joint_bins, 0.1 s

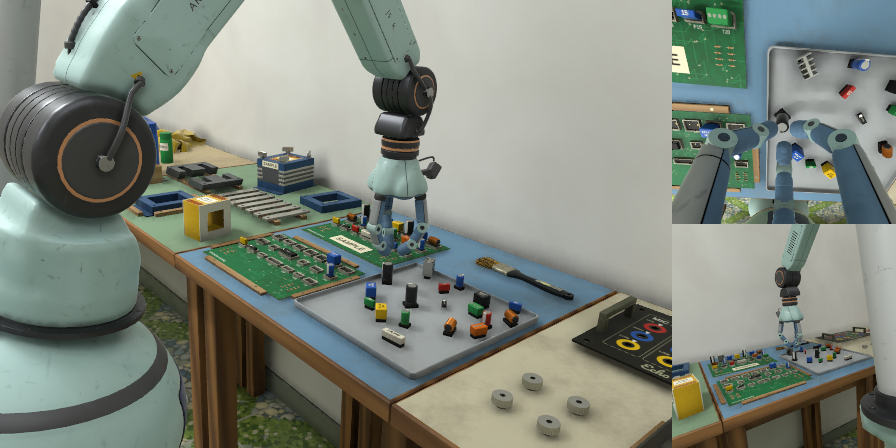R joints -14 26 106 -3 39 123, 441 115 70, -1 0 -100, -29 -96 0, 16, tips 0 -16 146, 14 8 146, -14 8 146. Torso joints 222. Base. Camera -108 -641 411, 48 82 -31, 87 -49 3

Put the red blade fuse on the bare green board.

134 130 123 129 130 146 29 128 128 128 128 128 128 128 128 128 128 128 128 128
